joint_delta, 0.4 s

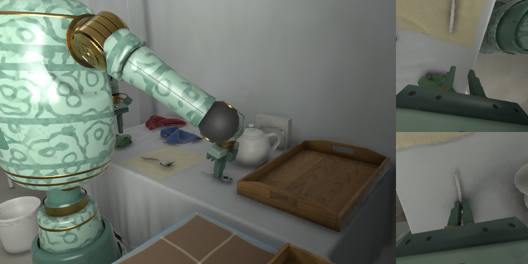R joints 37 50 -56 95 90 -82 -34, 420 -259 16, 0 26 -96, 100 2 0, 6. L joints 52 49 -75 132 93 -114 26, 313 181 113, 1 0 -100, -100 0 -1, 30. Torso joints 346. Base. Camera -334 -904 495, 68 66 -31, 68 -73 -5

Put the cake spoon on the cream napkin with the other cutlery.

R499500500501500501500497 B500500500
